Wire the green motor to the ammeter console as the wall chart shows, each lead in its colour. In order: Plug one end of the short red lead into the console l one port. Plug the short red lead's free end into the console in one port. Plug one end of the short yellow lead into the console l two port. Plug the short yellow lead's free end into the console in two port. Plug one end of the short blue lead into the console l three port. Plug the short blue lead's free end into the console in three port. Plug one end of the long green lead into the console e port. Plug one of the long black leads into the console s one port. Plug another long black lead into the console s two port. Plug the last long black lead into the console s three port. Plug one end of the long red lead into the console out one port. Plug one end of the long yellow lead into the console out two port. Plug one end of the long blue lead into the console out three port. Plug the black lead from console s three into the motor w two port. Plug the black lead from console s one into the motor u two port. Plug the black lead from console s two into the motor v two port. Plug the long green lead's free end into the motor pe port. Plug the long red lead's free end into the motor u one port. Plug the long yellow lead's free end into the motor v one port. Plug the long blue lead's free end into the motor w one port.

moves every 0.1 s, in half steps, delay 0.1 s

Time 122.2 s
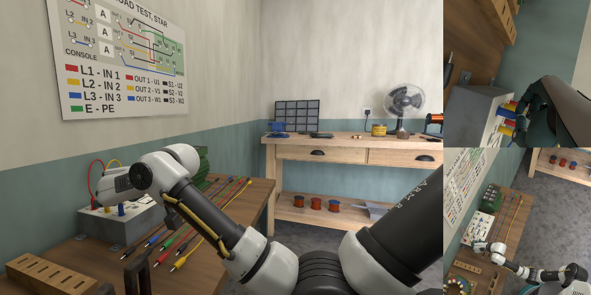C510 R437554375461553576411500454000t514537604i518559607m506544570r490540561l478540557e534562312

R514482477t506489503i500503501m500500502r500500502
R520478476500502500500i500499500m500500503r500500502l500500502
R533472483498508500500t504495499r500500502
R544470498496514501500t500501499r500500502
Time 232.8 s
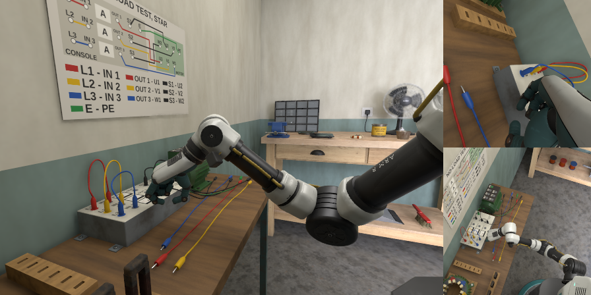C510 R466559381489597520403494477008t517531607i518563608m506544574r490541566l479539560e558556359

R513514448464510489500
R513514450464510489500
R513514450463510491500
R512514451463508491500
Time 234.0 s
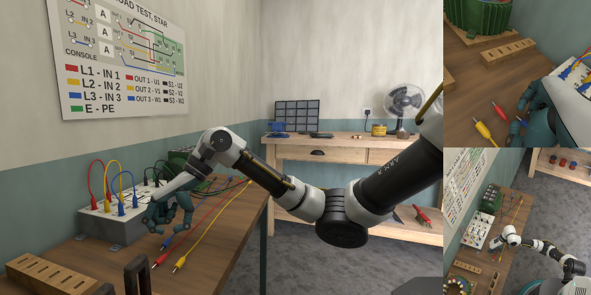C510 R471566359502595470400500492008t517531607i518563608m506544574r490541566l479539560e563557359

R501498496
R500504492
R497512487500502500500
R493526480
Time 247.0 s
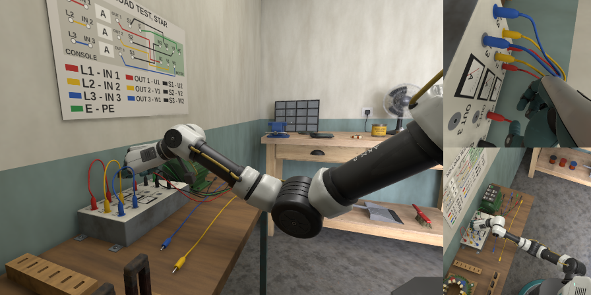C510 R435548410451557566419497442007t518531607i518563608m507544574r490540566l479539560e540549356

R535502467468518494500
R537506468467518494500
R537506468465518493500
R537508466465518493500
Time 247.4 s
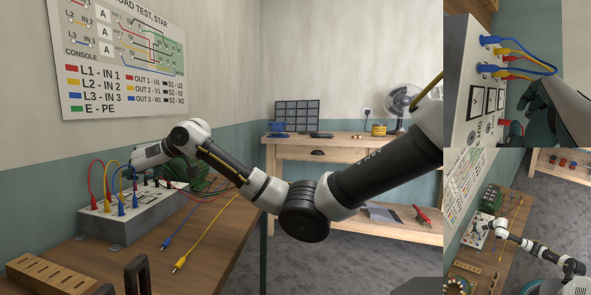C510 R443549403461573556412488454007t518531607i518563608m507544574r490540566l479539560e543551356

R535508465467518494500
R538508464467520494500
R538506464467520494500
R538508464465518493500
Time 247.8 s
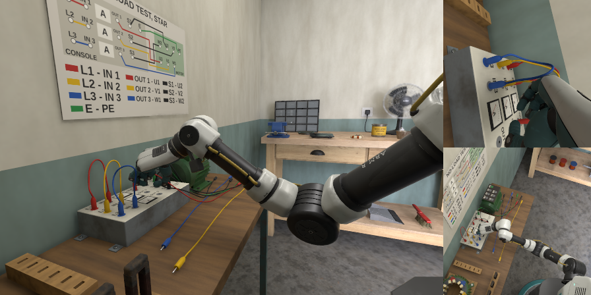C510 R450552396471586542406483470007t518531607i518563608m507544574r490540566l479539560e548553357

R536510464464518495500
R536510462466518496500
R538510462467520494500
R539508460467520494500
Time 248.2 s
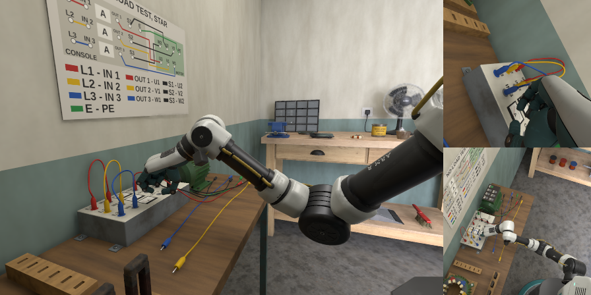C510 R458555388478595523403481487007t518531607i518563608m507544574r490540566l479539560e554555359

R537510458465518493500
R537512458465518493500
R538514456465518493500
R539514452466518496500
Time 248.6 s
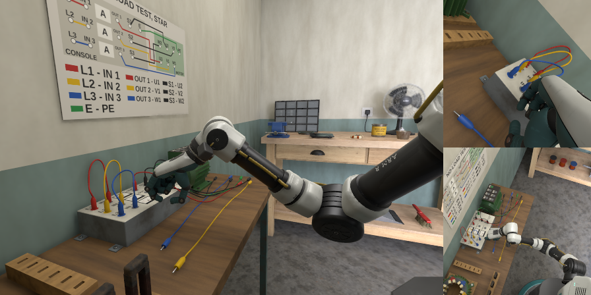C510 R466558379484599501401484505007t518531607i518563608m507544574r490540566l479539560e562556361

R539514450466518496500
R540516446467518494500
R541518444467518494500
R540522438467518494500
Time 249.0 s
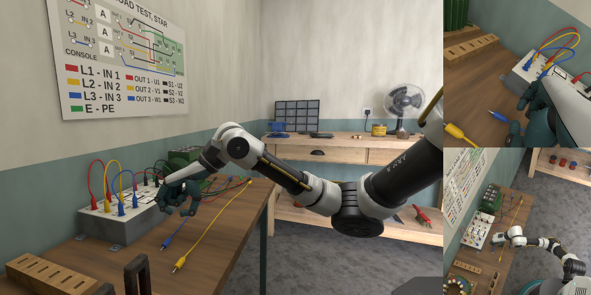C510 R474562368487597480403491521007t518531607i518563608m507544574r490540566l479539560e573555364

R535520441470516495500
R527516451478512497500
R516510467486506499500
R508504483494502499500
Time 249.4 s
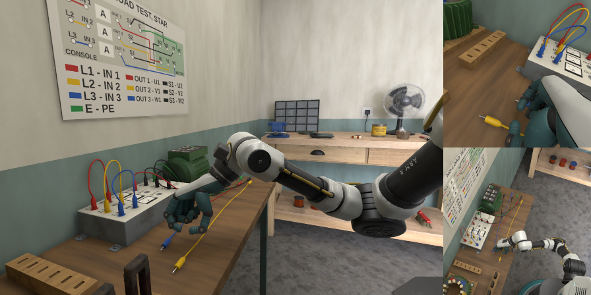C510 R480566357486592463405498532007t518531607i518563608m507544574r490540566l479539560e583556364

hold
hold
R498504493
R496512484500502500500
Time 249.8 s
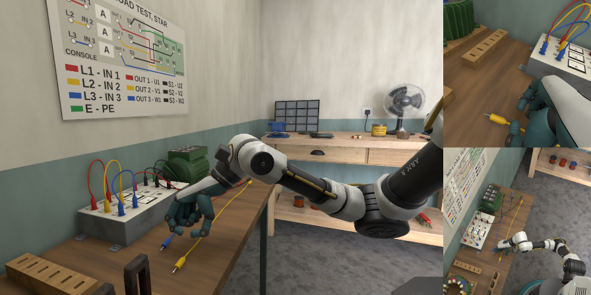C510 R481566356487592462405499532007t518531607i518563608m507544574r490540566l479539560e584556363

R491524477
R488532472
R490536475
R495532480502502500500
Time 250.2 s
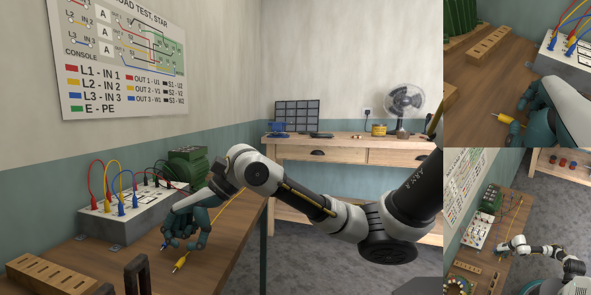C510 R479572352486591462406500533007t518531607i518563608m507544574r490540566l479539560e581564354

R499526489
R501522496
R502516499
R500510498t500503500i501495500
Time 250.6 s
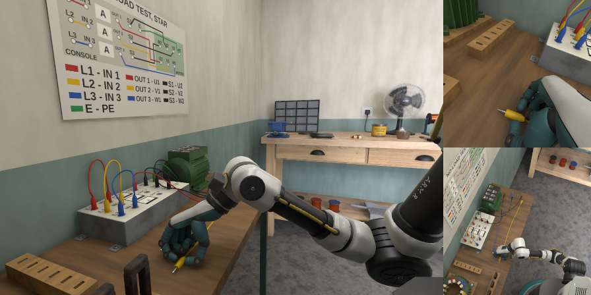C510 R478578350486592463406499534007t518531606i518563608m507544574r490540566l479539560e580568346

R500508498
Ri500495500
R500508498t499503500i500495500
R499508498499500498500i500495500
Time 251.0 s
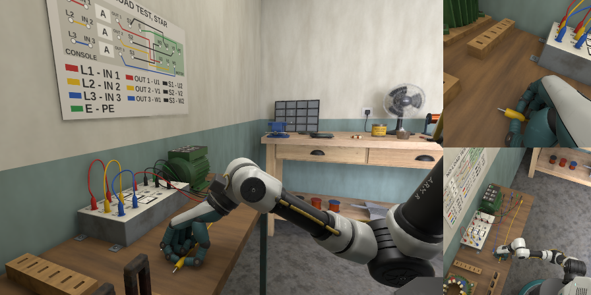C510 R479578350485592463406499534002t519533606i518558608m507544574r490540566l479539560e580568345

Rt499500500i500500501
Rt499502499i500498499m500500499r500500499l500500499
Rt500506497i501495497m500500497r500500497l500500497
R503504497t500512494i502490494l501500497
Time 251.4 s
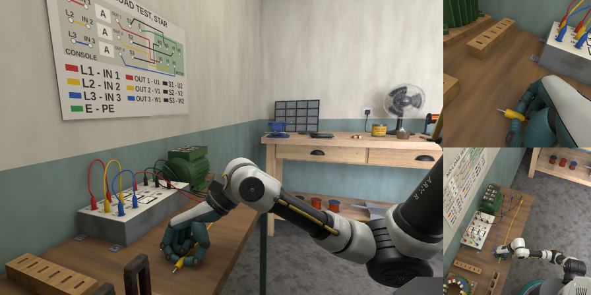C510 R478578350486592463406499534001t518534605i519557607m507544574r490540566l478539559e580568345

R503498497t501517491i503484490m500500497r500500497
R500484500m500500497r500500497l501501498
R496466507502500500500t502517491i504483490m500500497l501500498
R486450521506496501500i503484491m500500497r500500497l500500498
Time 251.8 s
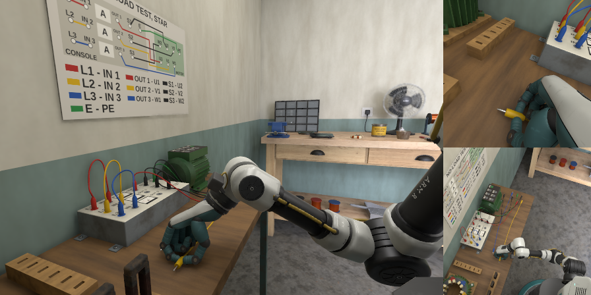C510 R478577350486592462406500534000t518536605i519556607m507544570r490540562l479540556e580568346

R474442539512494501500t502512494i502488494m500500497r500500497l500500498
R463440559518490500500t501508496i501493496m500500497l500500498
R456440571524488502500m500500497r500501497l500501498
R452444577528484503500m500500497l500501498
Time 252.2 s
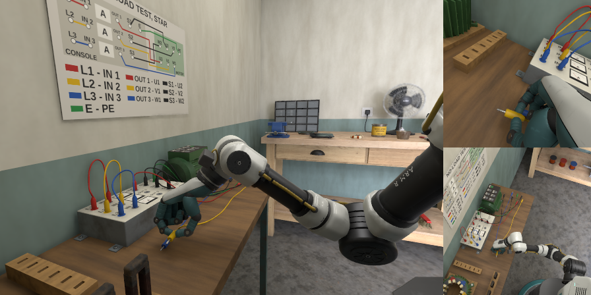C510 R472566360488595471404496529000t518535606i519556608m507544566r490540559l479540553e572563354

R453450573531484501500t501510495i502490494
R456456568534482502500t502512494i503489493m500501498r500501499l500501499
R460464562536482503500t502514492i503487492l500501499
R463472557536482503500t502516491i503485491r500501499
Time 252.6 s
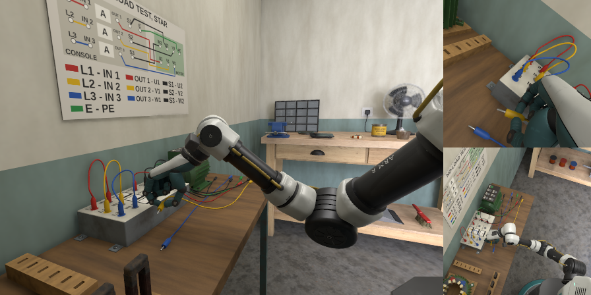C510 R463557377489599491402490515000t518535606i519556607m507544563r490541557l478541552e557556358

R466476553534482502500t503517490i504484489r499501499
R469478550534482504500t503518489i504483488
R470480548536482505500r500501500
R470484544536482503500t502518489
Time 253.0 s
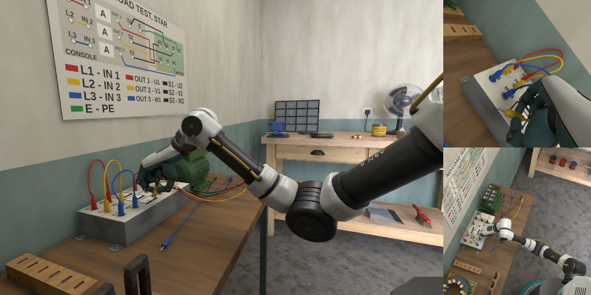C510 R456553389487598513401486499000t518536606i519555607m507545563r490542556l478542551e547552358

R473486543536480503500
R474490539534480502500t502519489i504482488
R476492537534482502500
R476492537536482503500t502518490i504483489
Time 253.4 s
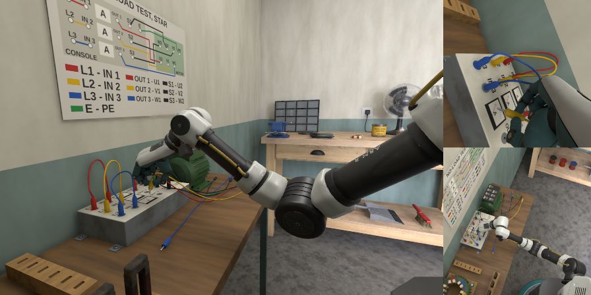C510 R449551399482592534402487482000t518536606i519555608m507545563r490543556l478542551e542550357

R477494535536482503500t502519489i504482488
R479494534534482502500t501515492i503485491r499501499
R480496532534482504500t500510495i502489494m500501499l500501499
R480498532534482504500t500509496i502490495l500500499
